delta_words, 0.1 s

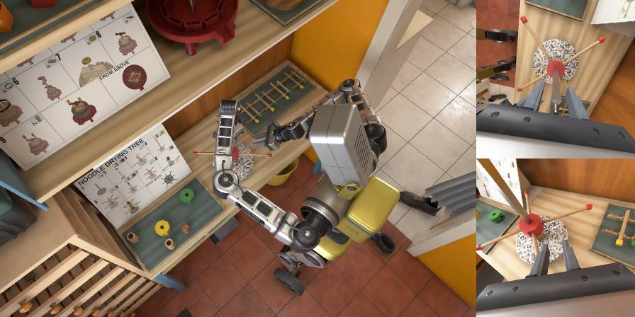R 56 1333 745, -75 64 14, 19 1 98, 26. L -55 1219 701, 0 100 0, -67 0 74, 42. Base. Camera 1471, -2 90 44, 100 2 0

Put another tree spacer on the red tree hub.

R right 9 down 2 away 58 cw 10 L right 1 up 24 B500500500
